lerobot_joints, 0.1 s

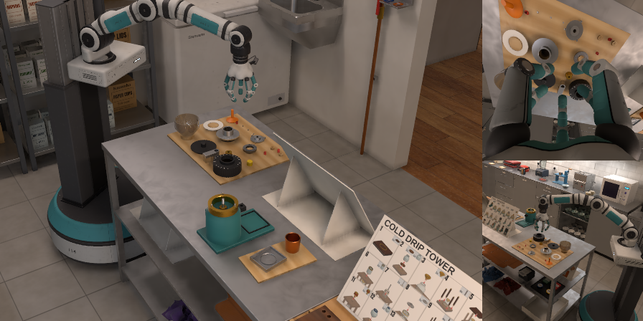R joints 2 53 49 0 78 64, 771 -26 1011, 0 0 -100, 39 -92 0, 55, tips 0 -35 147, 34 -11 147, 21 29 146, -21 29 146, -34 -11 146. Torso joints 662. Base. Camera 1738 -2053 2146, -36 76 -54, 90 43 1
{"j1.pos": 2.3, "j2.pos": 52.7, "j3.pos": 49.4, "j4.pos": 0.3, "j5.pos": 77.6, "j6.pos": 64.5, "grip.pos": 35, "thumb_x.pos": 0.0, "thumb_y.pos": -35.5, "thumb_z.pos": 146.9, "index_x.pos": 34.1, "index_y.pos": -10.8, "index_z.pos": 146.8, "middle_x.pos": 20.8, "middle_y.pos": 29.1, "middle_z.pos": 146.5, "ring_x.pos": -21.0, "ring_y.pos": 28.6, "ring_z.pos": 146.3, "little_x.pos": -34.2, "little_y.pos": -11.2, "little_z.pos": 146.5, "t1.pos": 661.9, "forward.pos": 0.0, "left.pos": 0.0, "turn_left.pos": 0.0}

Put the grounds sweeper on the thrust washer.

{"j1.pos": 2.4, "j2.pos": 52.7, "j3.pos": 49.4, "j4.pos": 0.3, "j5.pos": 77.6, "j6.pos": 64.4, "grip.pos": 35, "thumb_x.pos": 0.0, "thumb_y.pos": -34.7, "thumb_z.pos": 146.9, "index_x.pos": 33.5, "index_y.pos": -10.4, "index_z.pos": 146.7, "middle_x.pos": 20.8, "middle_y.pos": 29.3, "middle_z.pos": 146.4, "ring_x.pos": -20.5, "ring_y.pos": 28.1, "ring_z.pos": 146.3, "little_x.pos": -34.4, "little_y.pos": -11.2, "little_z.pos": 146.4, "t1.pos": 661.9, "forward.pos": 19.5, "left.pos": 36.6, "turn_left.pos": 0.0}
